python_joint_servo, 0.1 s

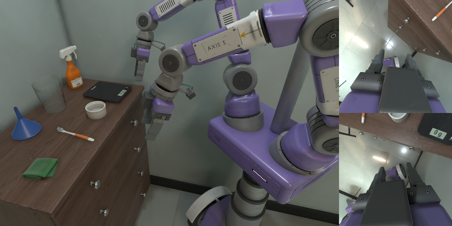R joints 34 0 -14 108 4 49 -34, 315 -477 364, 30 8 -95, -30 -94 -17, 60. L joints -41 33 0 99 -28 43 42, 438 -118 377, 31 -18 -93, -28 -96 9, 60. Torso joints 301. Camera 638 353 792, -41 -71 -58, -86 50 -1
right.servo_j([0.595, -0.008, -0.243, 1.889, 0.067, 0.859, -0.590])
right.gripper.move(0.060)
left.servo_j([-0.719, 0.576, 0.001, 1.729, -0.487, 0.755, 0.738])
left.gripper.move(0.060)
torso.move(0.301)

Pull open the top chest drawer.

right.servo_j([0.661, 0.014, -0.316, 2.022, 0.313, 0.686, -0.814])
left.servo_j([-0.732, 0.668, -0.066, 1.795, -0.606, 0.472, 0.778])
